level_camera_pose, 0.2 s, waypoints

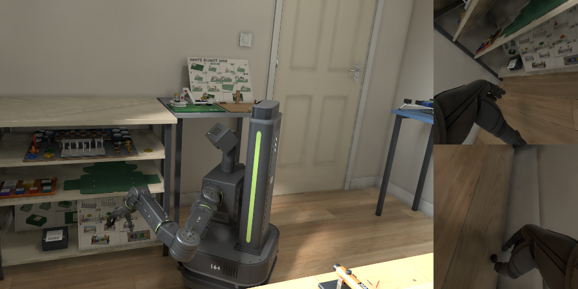R 117 1174 2416, 23 77 60, -93 -1 38, 13, tips 13 21 105, 13 57 106, 5 37 62, -8 33 55, -18 32 50. L -359 809 1370, 0 100 0, 93 0 -36, 81, tips 13 10 103, 18 -89 104, 3 -90 105, -11 -90 102, -24 -88 86. Base. Camera 1205, 2 29 96, 100 -6 0
R529794854523577560407499538013t500500500i500500500m500500500r500500500l500500500 L410702593500600500593500464081t500500500i500500500m500500500r500500500l500500500 B500500500

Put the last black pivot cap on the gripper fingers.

R530795856524576560408499538013r500500499
